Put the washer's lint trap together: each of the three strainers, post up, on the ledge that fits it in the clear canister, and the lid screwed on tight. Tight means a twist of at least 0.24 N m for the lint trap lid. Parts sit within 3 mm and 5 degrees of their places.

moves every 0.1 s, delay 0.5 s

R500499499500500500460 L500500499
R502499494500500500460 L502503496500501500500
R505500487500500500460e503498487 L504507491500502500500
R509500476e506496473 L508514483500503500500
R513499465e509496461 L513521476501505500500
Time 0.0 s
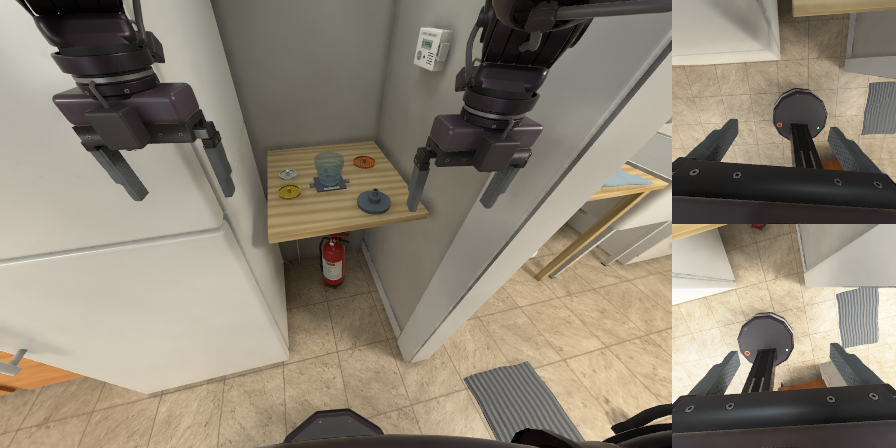C545 R544558317500600500600500507110e592492259 L446548313500600500600500507110e413486244 E496545

R516498459500500500460e512500457 L515525472501506500500
R516499458500500500460e511504457 L515526471500506500500
R515500463500500500461e508506461 L514524476500506499500
R512500471e504506467 L512520481500506499500
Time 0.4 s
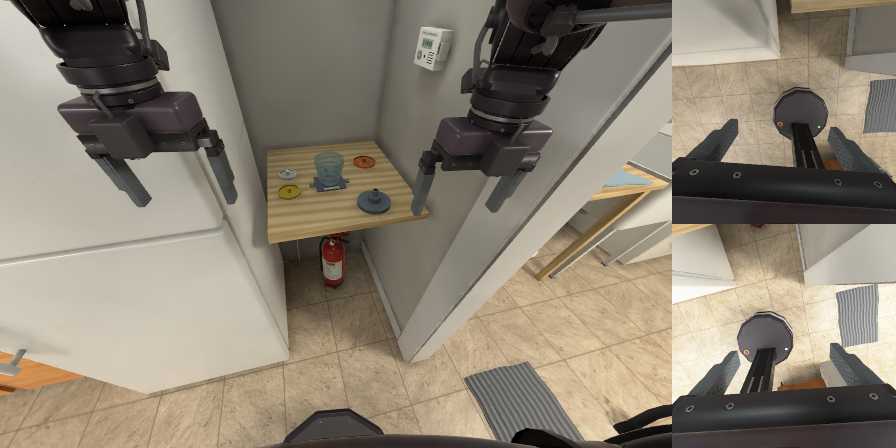C545 R545558314500600500600500507109e593492256 L448551310500600500600500505110e411487243 E496545

R508500479e502504476 L508515486499505500500e490509509
R506500485 L505510490499504500500e492509511
R503499491 L503506494e495506506
R501499495 Le498502502
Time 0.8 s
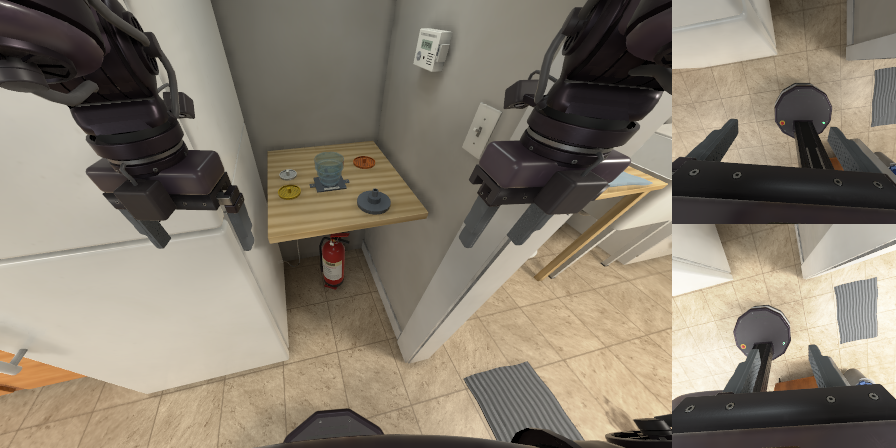C545 R552558297500600501600500507051e598492238 L454562299499600500600501496110e402492243 E496545

hold
hold
hold
hold
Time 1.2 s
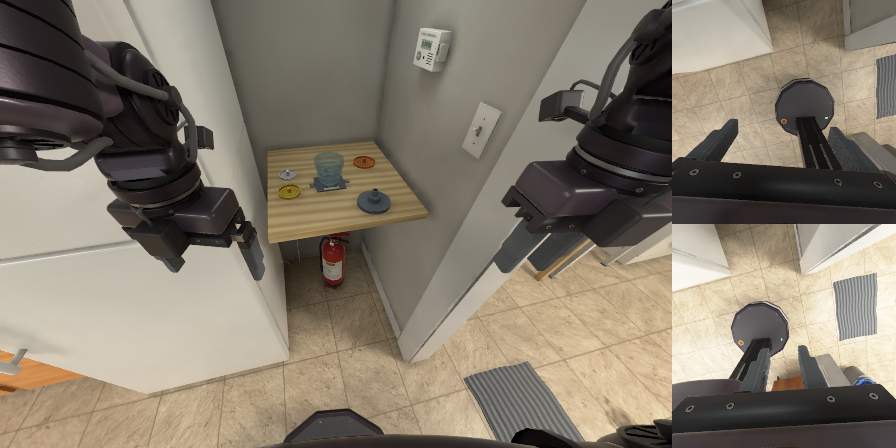C545 R555558289500600500600500507034e601495226 L458568294500600500599500489110e398496246 E496545

hold
R500499498 L500499498
hold
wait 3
B502500503
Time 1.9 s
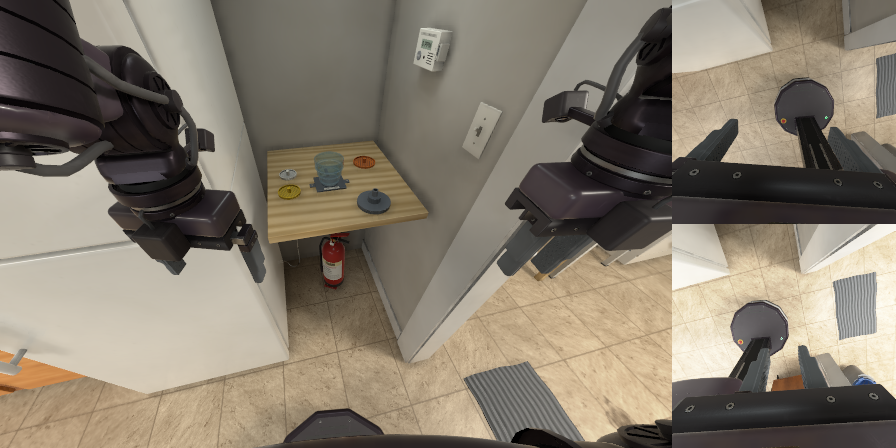C545 R556557288500600500600500507034e601495225 L458568294500600500599500489110e397496246 E496545

B506499511
B512498522
B518497532
L499500501 B524497542
B529497552
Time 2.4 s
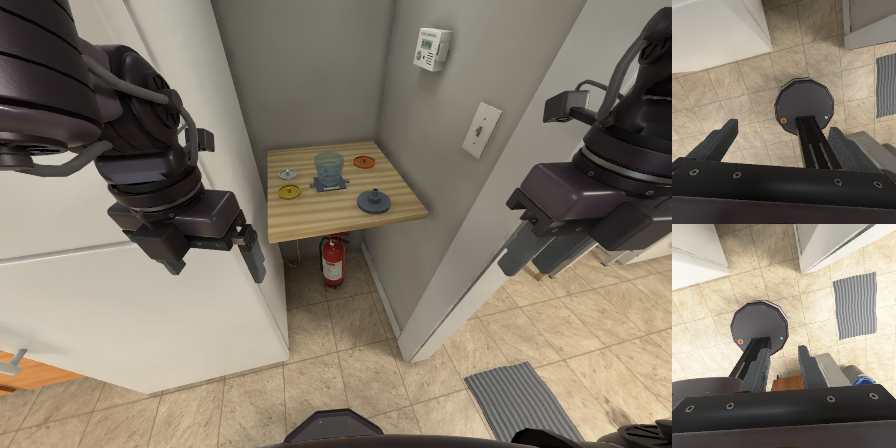C545 R556557288500600500600500507034e601495225 L458568294500600500599500489110e397496246 E496545

L499500500 B533497560
R498499499 B536496566
B539496571
B542496575
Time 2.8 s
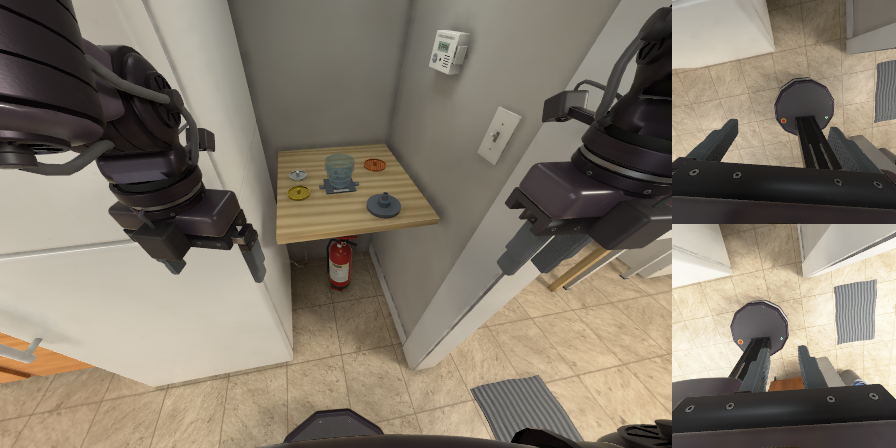C545 R556557289500600500600500507034e600495229 L458568294500600500599500489110e397496247 E496545

B543496577
B543496578
B543497577
B542497575
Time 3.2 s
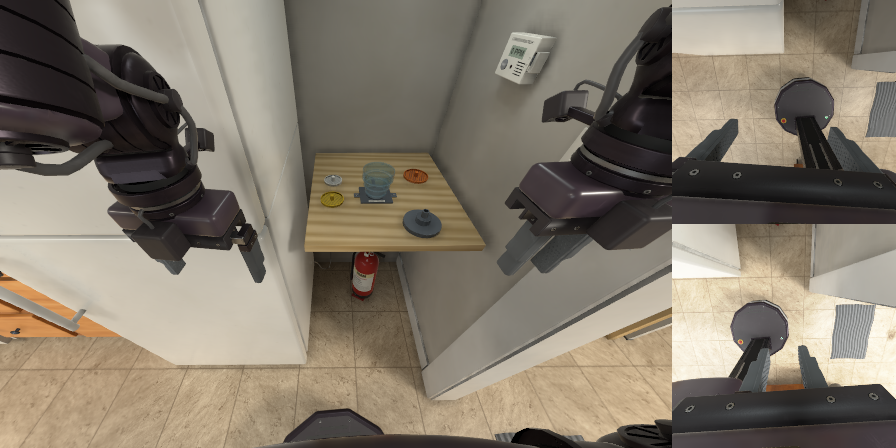C545 R556557289500600500600500507034e600495225 L458568294500600500599500489110e397496247 E496545

B539496571
B536496566
B533497559
B528497551
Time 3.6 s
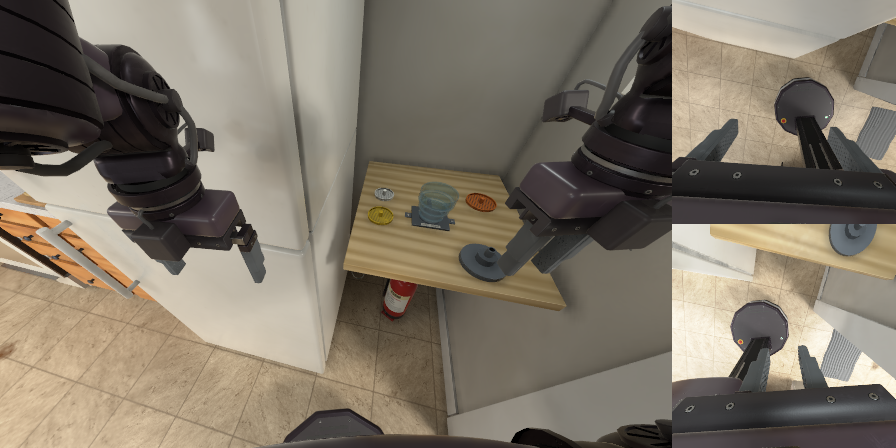C545 R555557288500600500600500507034e600495225 L458568294500600500599500489110e397496246 E496545

B523497542
B518497532
B512498522
B505499511
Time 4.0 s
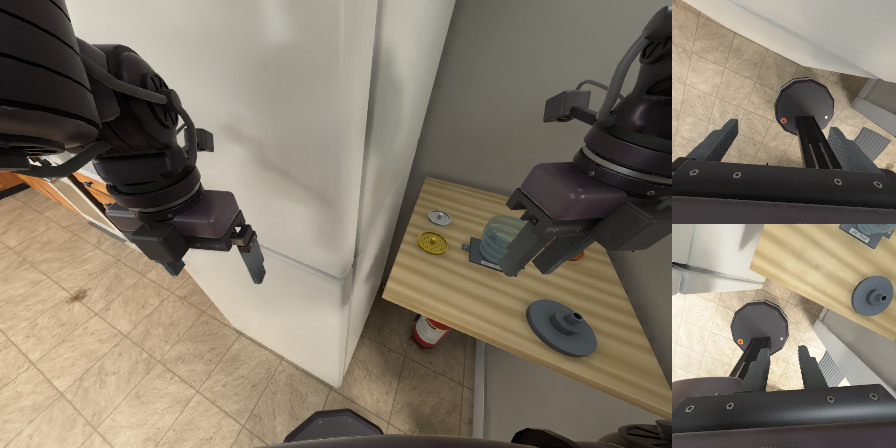C545 R556557288500600500600500507034e601495224 L458568293500600500599500489110e397496246 E496545

hold
hold
hold
hold
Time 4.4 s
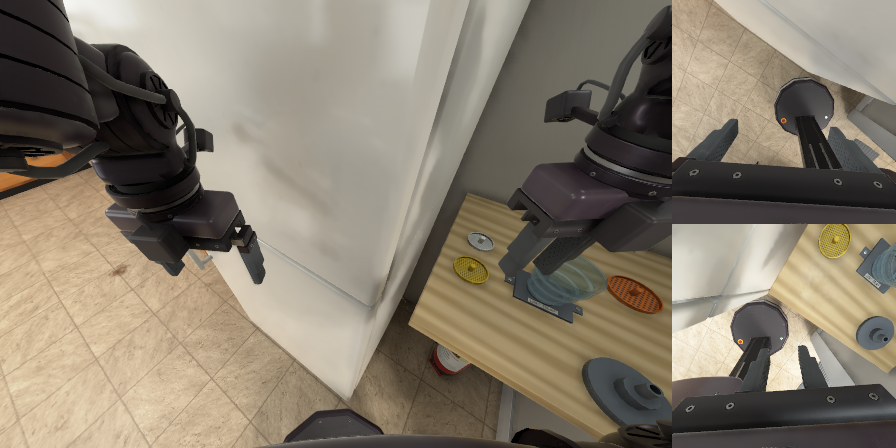C545 R556557288500600500600500507034e601495224 L458568293500600500599500489110e397496245 E496545

hold
E491500
E467500
R500499497 L500499497 E434500
